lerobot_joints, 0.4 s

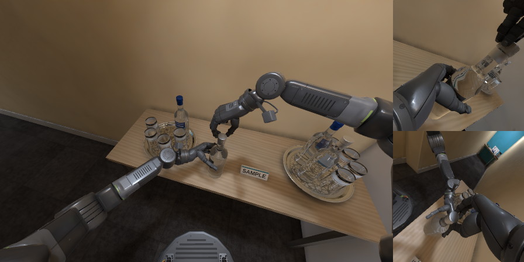R joints 88 46 -87 103 108 -60 -33, 432 -98 292, 0 0 -100, 8 100 0, 19, tips 14 30 124, 23 68 125, 7 60 124, -10 43 55, -22 42 50. L joints 31 21 -56 81 110 -29 2, 425 -99 140, -36 -89 -27, -93 37 0, 90, tips 16 6 124, 21 -99 125, 4 -99 125, -12 -100 122, -27 -98 106. Torso joints 348. Base. Head 0 47. Camera 78 -2 698, 67 0 -74, 0 -100 0
{"right_j1.pos": 88.1, "right_j2.pos": 46.0, "right_j3.pos": -86.7, "right_j4.pos": 103.2, "right_j5.pos": 107.6, "right_j6.pos": -59.6, "right_j7.pos": -33.2, "right_grip.pos": 19, "right_thumb_x.pos": 14.0, "right_thumb_y.pos": 30.4, "right_thumb_z.pos": 123.7, "right_index_x.pos": 22.7, "right_index_y.pos": 68.2, "right_index_z.pos": 125.3, "right_middle_x.pos": 6.6, "right_middle_y.pos": 59.7, "right_middle_z.pos": 124.3, "right_ring_x.pos": -9.9, "right_ring_y.pos": 43.3, "right_ring_z.pos": 55.2, "right_little_x.pos": -22.0, "right_little_y.pos": 41.6, "right_little_z.pos": 50.3, "left_j1.pos": 30.9, "left_j2.pos": 21.0, "left_j3.pos": -56.1, "left_j4.pos": 81.3, "left_j5.pos": 110.5, "left_j6.pos": -28.7, "left_j7.pos": 1.7, "left_grip.pos": 94, "left_thumb_x.pos": 15.5, "left_thumb_y.pos": 5.8, "left_thumb_z.pos": 124.3, "left_index_x.pos": 20.9, "left_index_y.pos": -99.0, "left_index_z.pos": 125.4, "left_middle_x.pos": 3.7, "left_middle_y.pos": -99.4, "left_middle_z.pos": 125.5, "left_ring_x.pos": -12.2, "left_ring_y.pos": -99.8, "left_ring_z.pos": 121.7, "left_little_x.pos": -27.3, "left_little_y.pos": -98.3, "left_little_z.pos": 105.5, "t1.pos": 347.5, "forward.pos": 0.0, "left.pos": 0.0, "turn_left.pos": 0.0, "pan.pos": -0.1, "tilt.pos": 47.0}

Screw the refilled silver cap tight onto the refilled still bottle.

{"right_j1.pos": 86.6, "right_j2.pos": 44.4, "right_j3.pos": -85.4, "right_j4.pos": 100.2, "right_j5.pos": 111.0, "right_j6.pos": -63.0, "right_j7.pos": -41.7, "right_grip.pos": 0, "right_thumb_x.pos": 18.9, "right_thumb_y.pos": 58.9, "right_thumb_z.pos": 112.7, "right_index_x.pos": 20.7, "right_index_y.pos": 45.6, "right_index_z.pos": 117.9, "right_middle_x.pos": 5.7, "right_middle_y.pos": 53.9, "right_middle_z.pos": 122.7, "right_ring_x.pos": -10.2, "right_ring_y.pos": 42.8, "right_ring_z.pos": 55.6, "right_little_x.pos": -21.1, "right_little_y.pos": 41.6, "right_little_z.pos": 51.1, "left_j1.pos": 30.9, "left_j2.pos": 20.9, "left_j3.pos": -56.0, "left_j4.pos": 81.2, "left_j5.pos": 110.6, "left_j6.pos": -28.8, "left_j7.pos": 1.5, "left_grip.pos": 94, "left_thumb_x.pos": 15.7, "left_thumb_y.pos": 6.6, "left_thumb_z.pos": 124.2, "left_index_x.pos": 21.0, "left_index_y.pos": -99.8, "left_index_z.pos": 125.3, "left_middle_x.pos": 3.7, "left_middle_y.pos": -99.9, "left_middle_z.pos": 125.5, "left_ring_x.pos": -12.3, "left_ring_y.pos": -100.2, "left_ring_z.pos": 121.7, "left_little_x.pos": -27.6, "left_little_y.pos": -99.5, "left_little_z.pos": 105.3, "t1.pos": 347.8, "forward.pos": -0.1, "left.pos": 0.0, "turn_left.pos": 0.0, "pan.pos": 0.0, "tilt.pos": 47.0}
